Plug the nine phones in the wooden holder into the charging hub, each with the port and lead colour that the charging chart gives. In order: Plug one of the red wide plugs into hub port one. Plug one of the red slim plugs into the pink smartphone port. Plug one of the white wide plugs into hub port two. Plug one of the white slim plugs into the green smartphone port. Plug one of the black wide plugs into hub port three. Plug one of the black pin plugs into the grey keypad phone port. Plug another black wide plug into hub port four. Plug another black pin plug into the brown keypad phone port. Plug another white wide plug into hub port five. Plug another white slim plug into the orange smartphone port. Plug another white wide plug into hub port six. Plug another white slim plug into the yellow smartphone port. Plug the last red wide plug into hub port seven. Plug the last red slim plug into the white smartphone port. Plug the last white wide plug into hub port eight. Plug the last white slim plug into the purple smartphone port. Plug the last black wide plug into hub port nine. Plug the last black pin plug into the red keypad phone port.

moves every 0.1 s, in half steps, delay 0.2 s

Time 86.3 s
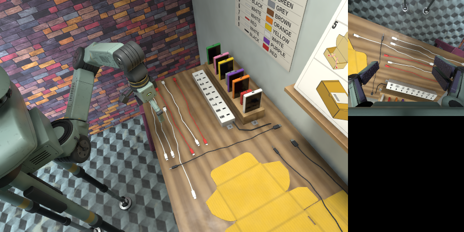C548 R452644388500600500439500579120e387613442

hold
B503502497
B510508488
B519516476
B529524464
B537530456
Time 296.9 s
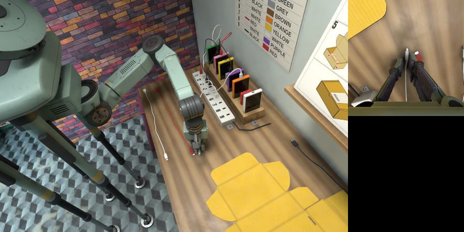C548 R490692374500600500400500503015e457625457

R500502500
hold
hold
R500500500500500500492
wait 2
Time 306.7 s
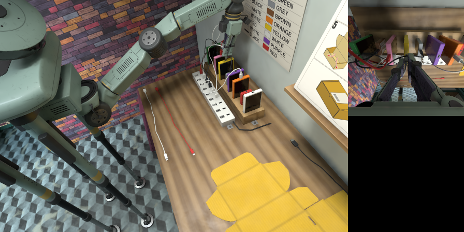C548 R532647466482598494531500405007e459610447

R500504500
R500508500
R500510500
R500512500
R500512500
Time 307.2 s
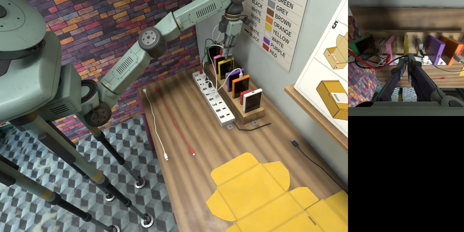C548 R532648467482598494531500405007e458611448

R500516500
R501520502
R503524500
R503526500
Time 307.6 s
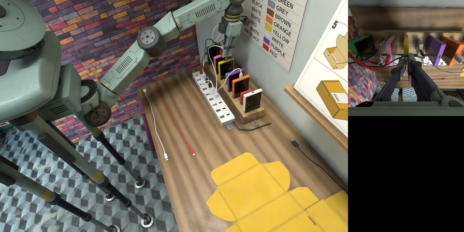C548 R531649466483598494531500405007e457610450

hold
R504504502
hold
hold
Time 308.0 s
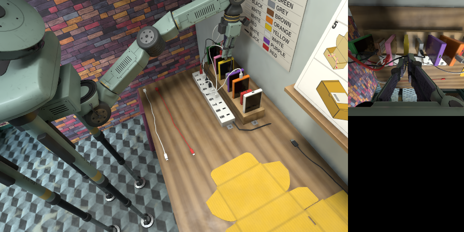C548 R531649466482598494531500405007e457611449

hold
hold
hold
R503506500
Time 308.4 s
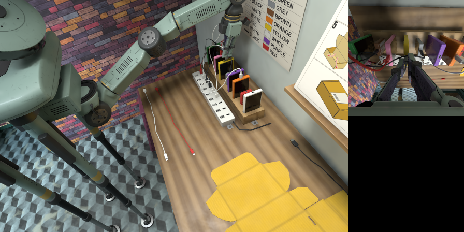C548 R532649466482598494531500405007e458611449

R503510500
R501516502
R501520502
R503522500
R504522502
hold
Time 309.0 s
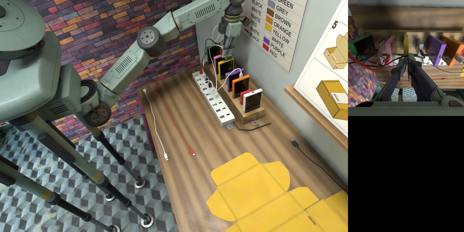C548 R531649466483598494531500405007e457610450

R504522502
R504504502
hold
R503504500
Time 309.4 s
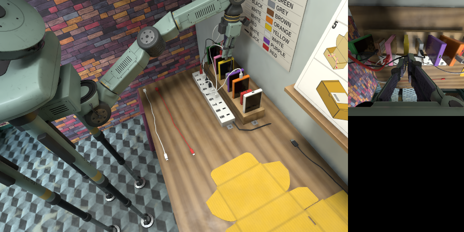C548 R531649466482598494531500405007e457611449

hold
hold
hold
R503496500500500503500
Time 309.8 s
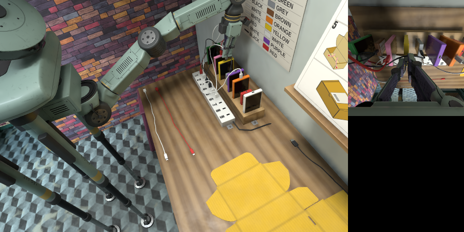C548 R532649466482598494531500405007e458611449

R500492500498500504500
R497500497496500508500e524506464
R494504500499500508500e529502460
R502492499
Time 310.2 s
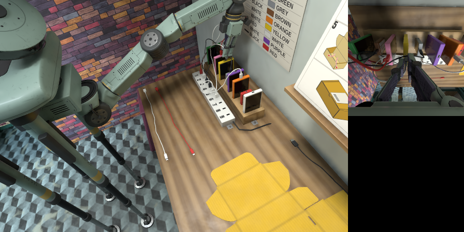C548 R531649466479597492531499405007e461612445

R504488499
R502494499
hold
hold
